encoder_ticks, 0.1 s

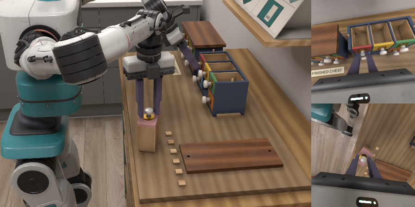R joints 135 61 -122 130 111 -84 140, 331 -246 141, 0 0 -100, 98 21 0, 35. L joints 98 31 -95 113 -120 82 -95, 537 93 121, 58 0 -82, 1 -100 0, 24. Torso joints 390. Base. Camera 225 -1178 724, 11 85 -51, 99 -12 2
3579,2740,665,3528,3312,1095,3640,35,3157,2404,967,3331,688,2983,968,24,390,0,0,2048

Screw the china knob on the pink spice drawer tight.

3560,2744,690,3524,3310,1082,3363,35,3156,2402,965,3328,683,2980,967,0,391,0,0,2048
